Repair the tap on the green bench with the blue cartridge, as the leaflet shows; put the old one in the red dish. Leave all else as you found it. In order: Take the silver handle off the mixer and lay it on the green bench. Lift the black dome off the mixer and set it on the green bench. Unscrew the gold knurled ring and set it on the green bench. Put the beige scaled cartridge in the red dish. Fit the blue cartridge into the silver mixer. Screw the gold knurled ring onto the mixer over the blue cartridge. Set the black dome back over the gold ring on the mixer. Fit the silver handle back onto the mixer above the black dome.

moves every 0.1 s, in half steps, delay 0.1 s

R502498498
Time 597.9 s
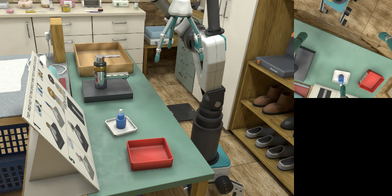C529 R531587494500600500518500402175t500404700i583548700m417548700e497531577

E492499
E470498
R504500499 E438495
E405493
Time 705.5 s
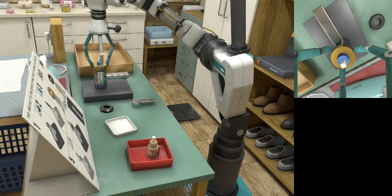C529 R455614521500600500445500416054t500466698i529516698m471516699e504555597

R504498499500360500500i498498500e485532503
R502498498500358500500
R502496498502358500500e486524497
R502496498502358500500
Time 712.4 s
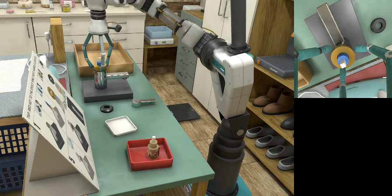C529 R455614521500600500454500411060t500464700i531518699m468518700e502558598

R502498498502360500500
R502496498502358500500e490522500
R505496497500358500500
R504496499500358500500
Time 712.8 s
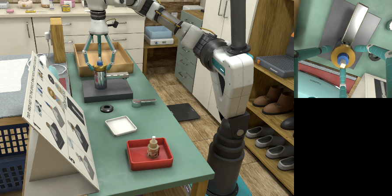C529 R455614521500600500535500406060t500464700i531518699m468518700e500562598

R502498498500360500500e487528504
R500498498500360500500
R502498498500358500500e492522500
R504498499502358500500e498506502
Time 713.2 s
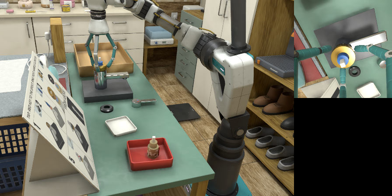C529 R455614521500600500593500463060t500464700i531518699m468518700e499566597

R502498498502358500500e501498504
R503496496500366500500
R503496496500404500500
R502498498
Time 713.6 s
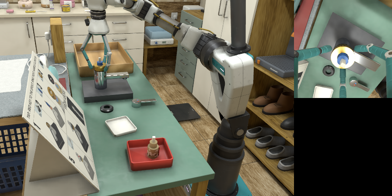C529 R455614521500600500591500541060t500464700i531518699m468518700e498566597

hold
hold
hold
R502498498
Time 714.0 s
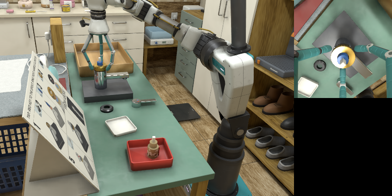C529 R455614521500600500585500553060t500464700i531518699m468518700e498567597

Rt500506500i496497501m505497500
Rt500511500i491494501m510495500
Rt500505499i494496499m508496498
R502498498500502500500t500517495i478487493m522488493
R502498498500524500500t500532489i461477483m539478483
